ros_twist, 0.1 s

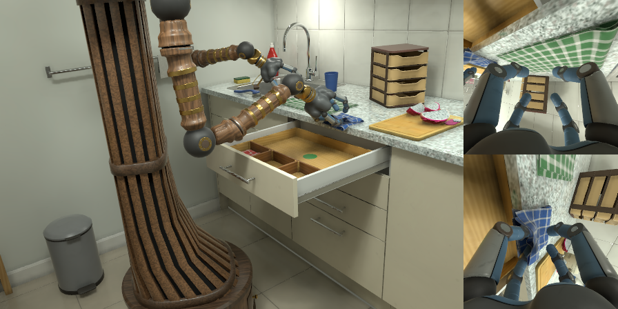R 696 -26 951, 74 34 -57, 67 -47 58, 43, tips 0 -31 179, 31 0 179, 0 31 179, -32 0 179. L 603 289 1019, 76 -15 -64, -38 70 -61, 72, tips 0 46 179, 46 0 179, 0 -46 179, -46 0 179. Base. Camera 101 -1552 1413, 9 93 -35, 99 -13 -8

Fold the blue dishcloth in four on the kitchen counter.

right_twist: {linear: {x: -0.001, y: -0.001, z: 0.014}, angular: {x: 0.00, y: 0.00, z: 0.00}}
right_gripper: {position: 0.054}
right_thumb: {thumb_x: 0.000, thumb_y: -0.012, thumb_z: 0.008}
right_index: {index_x: 0.000, index_y: 0.000, index_z: 0.000}
right_middle: {middle_x: 0.000, middle_y: 0.010, middle_z: 0.006}
right_ring: {ring_x: -0.015, ring_y: -0.001, ring_z: 0.006}
left_twist: {linear: {x: 0.000, y: 0.000, z: 0.000}, angular: {x: 0.00, y: 0.00, z: 0.00}}
left_gripper: {position: 0.072}
left_thumb: {thumb_x: 0.000, thumb_y: 0.000, thumb_z: 0.000}
left_index: {index_x: 0.000, index_y: 0.000, index_z: 0.000}
left_middle: {middle_x: 0.000, middle_y: 0.000, middle_z: 0.000}
left_ring: {ring_x: 0.000, ring_y: 0.000, ring_z: 0.000}
cmd_vel: {linear: {x: 0.000, y: 0.000}, angular: {z: 0.00}}
